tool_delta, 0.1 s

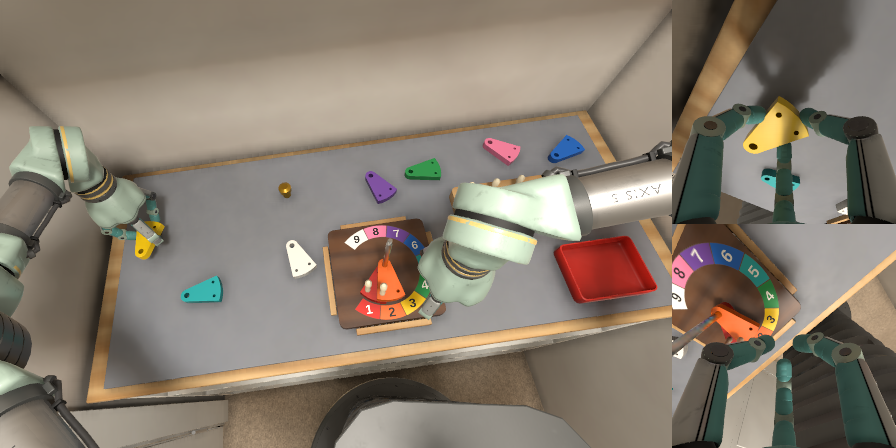R 132 543 139, -1 100 -3, 37 -2 -93, 24, tips 0 -20 146, 17 10 146, -17 10 146. L -417 625 295, 1 100 -5, 21 5 98, 41, tips 0 27 146, 26 -15 146, -24 -14 146. Base. Camera 683, -5 90 43, 100 5 0

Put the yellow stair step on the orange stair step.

R580482506501501501501t500501500i499500500m500500500 L424497474499502541485t500489496i484509493m514507493 B500500500
